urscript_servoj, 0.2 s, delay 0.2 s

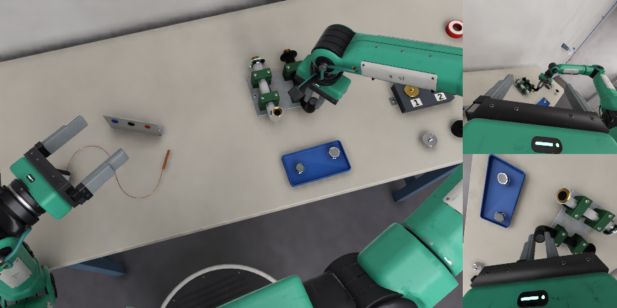R joints -45 114 28 113 -81 66 -83, 492 -428 102, -1 0 -100, 87 49 0, 21. L joints 38 12 -12 142 -117 79 27, 445 31 388, 42 -91 -9, -84 -42 36, 110. Torso joints 651. Camera 153 -76 963, 31 -13 -94, -38 -92 0
servoj([-0.7864, 1.9951, 0.4907, 1.9760, -1.4134, 1.1508, -1.4566]) # right
rq_move(207) # right
servoj([0.6634, 0.2116, -0.2132, 2.4709, -2.0441, 1.3746, 0.4684]) # left
rq_move(0) # left
set_torso([0.651])

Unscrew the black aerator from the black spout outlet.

servoj([-0.8112, 1.9818, 0.5293, 1.9752, -1.4256, 1.1745, -2.2648]) # right
rq_move(227) # right
servoj([0.6660, 0.2120, -0.2116, 2.4696, -2.0422, 1.3755, 0.4697]) # left
set_torso([0.650])
